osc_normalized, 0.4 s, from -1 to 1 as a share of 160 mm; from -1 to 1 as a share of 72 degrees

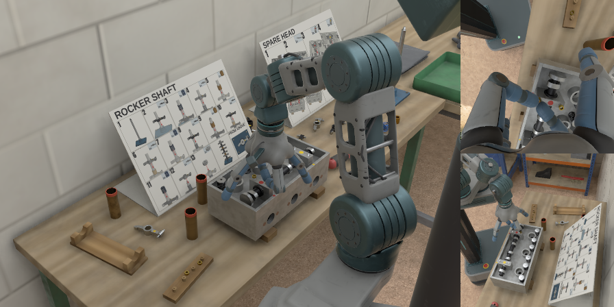R 201 -389 148, 0 1 -100, 51 -86 -1, 2, tips 0 -10 128, 105 0 152, 0 11 128, -102 0 154. Base. Camera 72 556 908, 19 -80 -57, -98 -22 -1

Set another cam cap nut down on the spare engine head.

[0.014, -0.096, -0.064, 0.003, -0.002, 0.007, 1.00, 0.000, 0.000, 0.000, 0.000, 0.000, 0.000, 0.000, 0.000, 0.000, 0.000, 0.000, 0.000, 0.000, 0.000, 0.000]
